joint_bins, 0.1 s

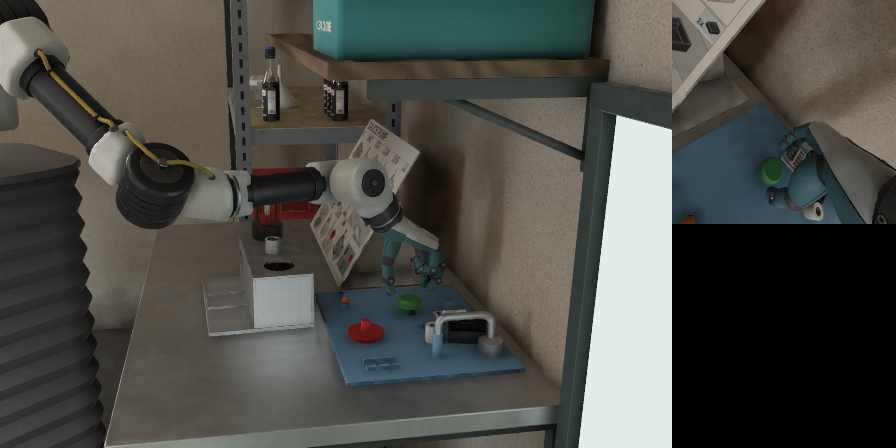R joints 11 49 72 39 -52 14, 459 -618 61, 0 0 -100, 91 -42 0, 57, tips 15 11 125, 23 82 126, 6 83 125, -10 41 65, -21 39 59. Torso joints 394. Base. Camera -487 -1278 517, 72 63 -29, 66 -75 0

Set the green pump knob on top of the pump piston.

129 125 124 127 131 125 136 128 133 128 128 125 128 128 124 128 128 128 128 128 128 128 128 128 128 128
